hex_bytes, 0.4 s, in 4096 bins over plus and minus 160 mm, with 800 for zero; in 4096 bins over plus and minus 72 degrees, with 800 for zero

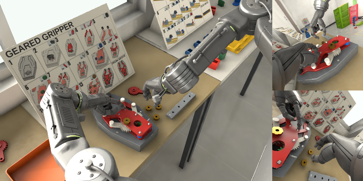R 63 623 552, 0 100 0, -57 0 82, 26, tips 12 20 104, 20 59 105, 5 59 105, -8 34 53, -18 33 47. L -77 645 499, 35 93 -6, -68 21 -70, 0, tips 27 -65 79, 24 -92 102, 4 -33 53, -8 -32 49, -19 -32 46. Base. Camera 701, 1 72 69, 100 -1 0

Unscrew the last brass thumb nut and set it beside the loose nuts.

AB475C72D805804955AB58008008008008008008008008008018048107FF80381380180D8078007FB804FFF800800800800800800800800800800800800800800800800800800
